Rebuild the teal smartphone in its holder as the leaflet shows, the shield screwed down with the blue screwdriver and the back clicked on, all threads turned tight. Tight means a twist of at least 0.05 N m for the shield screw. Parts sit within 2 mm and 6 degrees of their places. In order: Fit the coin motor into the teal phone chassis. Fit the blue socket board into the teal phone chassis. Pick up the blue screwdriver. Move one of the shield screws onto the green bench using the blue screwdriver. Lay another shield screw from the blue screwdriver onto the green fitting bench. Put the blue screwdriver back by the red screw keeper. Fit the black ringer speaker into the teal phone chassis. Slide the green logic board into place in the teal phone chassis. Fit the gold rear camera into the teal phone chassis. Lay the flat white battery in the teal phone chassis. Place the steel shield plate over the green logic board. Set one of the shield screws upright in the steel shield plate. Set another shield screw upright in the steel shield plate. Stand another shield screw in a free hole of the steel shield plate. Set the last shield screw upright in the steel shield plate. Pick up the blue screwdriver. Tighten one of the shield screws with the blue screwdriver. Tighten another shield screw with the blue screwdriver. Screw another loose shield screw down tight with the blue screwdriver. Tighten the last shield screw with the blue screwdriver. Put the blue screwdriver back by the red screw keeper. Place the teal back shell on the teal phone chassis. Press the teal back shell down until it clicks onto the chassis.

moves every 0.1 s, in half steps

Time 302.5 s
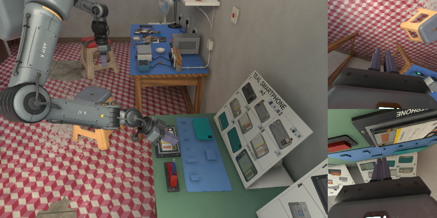C535 R519667427578562509489500599002e418587373 L420651566500600500469500595015e355554580

R539518495495500534500
R547524495496500533500
R547530495497500535500
R539528495496500531500
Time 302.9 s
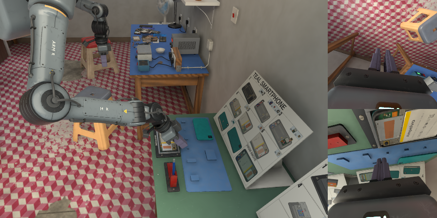C535 R529672426559580506490500599002e432587373 L420651566500600500469500595015e355554580

R530520496498500524500
R514512497499500515500
hold
hold
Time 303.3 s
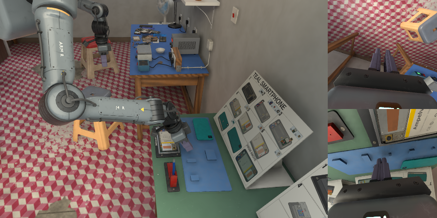C535 R533675425550587505490500599002e439590376 L420651566500600500469500595015e355554580

hold
hold
hold
R500500500e478520516
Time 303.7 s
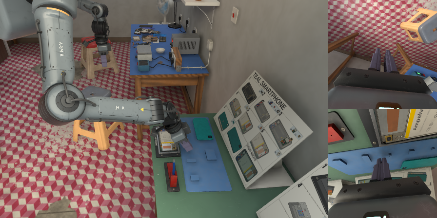C535 R533675425550587505490500599002e439590376 L420651566500600500469500595015e355554580

Re453544541
Re444552557
Re446550565
Re452548569
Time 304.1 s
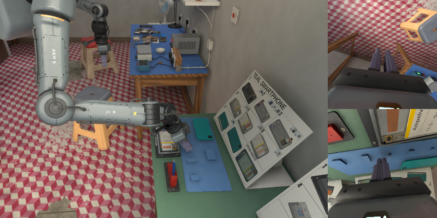C535 R533675425550587505490500599002e428600388 L420651566500600500469500595015e355554580

Re458542574
Re463538578
Re470534580
Re475528582
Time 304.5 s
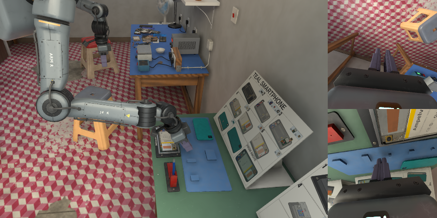C535 R533675425549587505490500599002e420609405 L420651566500600500469500595015e355554580

Re482524582
Re488516565
hold
hold
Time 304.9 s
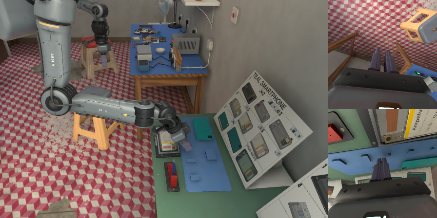C535 R533675425550587505490500599002e417612418 L420651566500600500469500595015e355554580

hold
hold
R492492513499490503511
R481486530494476506500
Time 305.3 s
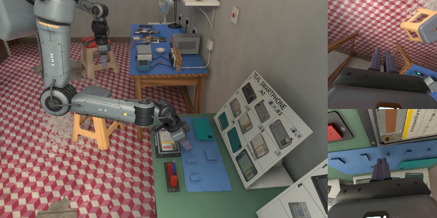C535 R531674427548587507484501599002e417612418 L420651566500600500469500595015e355554580

R465492552487452513500
R452500576484430520500
R443502587482418523500
R440502590482414523500
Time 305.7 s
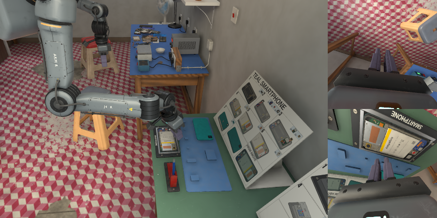C535 R520674444528595516435507576013e421613417 L420651566500600500469500595015e355554580

R438502591489412518500
R441502588499416515500e551508557
R457500565504436511500e546504541
R481496543504460505500e557490457
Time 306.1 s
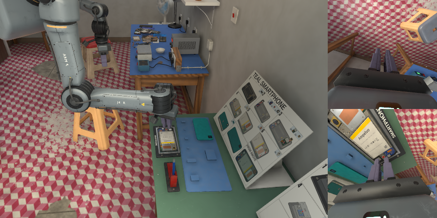C535 R510673461509596525405501532013e431614426 L420651566500600500469500595015e355554580

R481500530502470506500e566478401
R474504522501470508500e559476425
R474504530503472508500e550478455
R476502536504472507500e550478466
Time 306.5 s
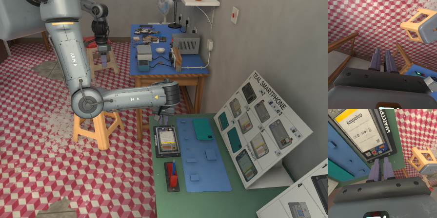C535 R505674467499596526401497510013e443609410 L420651566500600500469500595015e355554580

R467498547510454505500e560474467
R451496572519430506500e579466471
R441498588525420506500e590462486
R441496588527418505500e594460504
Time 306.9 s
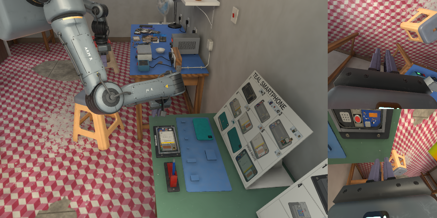C535 R494674483480592534409495459013e459603404 L420651566500600500469500595015e355554580

R448500571525430504500e582464516
R462506551520448504500e563472523
R479516531514470504500e543480519
R493526515507488502500e521492512
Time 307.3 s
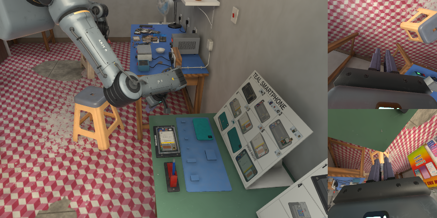C535 R487676492465587536428500431013e473596408 L420651566500600500469500595015e355554580

R498522505
R498508501500500500500
hold
hold
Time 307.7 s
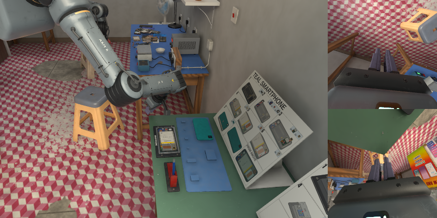C535 R487678493465587536428500430013e474596409 L420651566500600500469500595015e355554580

hold
R510504486487504487497
R521506469473510476500
R527506457461512467500
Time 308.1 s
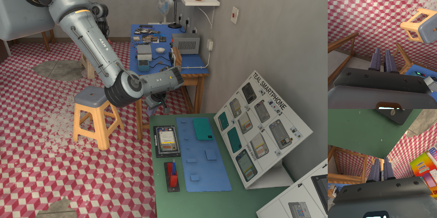C535 R490679488478594525425500434009e474595407 L420651566500600500469500595015e354554580

R531506454455512462500
R527502461461512467500
R518502473473508477500
R511510483485504488500e514492510
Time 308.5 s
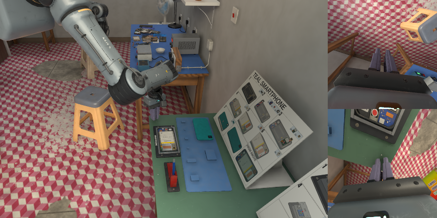C535 R495680480499600501420500440009e476594410 L420651566500600500469500595015e355554580

R504516492e513488502
R503508497
hold
hold
R498504501
